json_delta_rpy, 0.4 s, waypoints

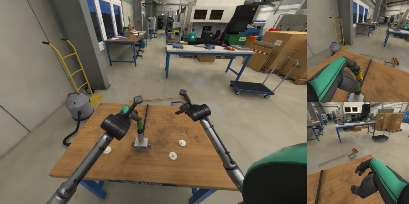R 498 -324 985, 55 29 -78, 47 -88 0, 38, tips 15 20 124, 23 73 126, 6 73 125, -10 40 66, -22 39 60. L 477 -72 1032, 28 -59 -76, -93 -37 -5, 15, tips 15 -32 124, 24 -61 125, 6 -64 125, -10 -43 56, -22 -42 51. Camera 99 -27 1415, 75 -25 -61, -30 -95 1

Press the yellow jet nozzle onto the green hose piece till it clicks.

{"right": {"position": {"x": 0.4, "y": 0.1, "z": 0.2}, "grip": 0.39, "thumb": {"thumb_x": 0.6, "thumb_y": 0.0, "thumb_z": 0.0}, "ring": {"ring_x": 0.0, "ring_y": 0.0, "ring_z": 0.1}, "little": {"little_x": 1.0, "little_y": 0.0, "little_z": 0.0}}, "left": {"position": {"x": 0.1, "y": -0.1, "z": -16.7}, "rotation": {"roll": 0.2, "pitch": 0.3, "yaw": 0.0}, "grip": 0.01, "thumb": {"thumb_x": 1.0, "thumb_y": -22.0, "thumb_z": -8.0}, "index": {"index_x": -1.5, "index_y": 10.5, "index_z": -3.5}, "middle": {"middle_x": -0.5, "middle_y": 11.5, "middle_z": -4.5}, "ring": {"ring_x": -0.1, "ring_y": -0.2, "ring_z": -0.1}, "little": {"little_x": 0.5, "little_y": 0.4, "little_z": 0.6}}}
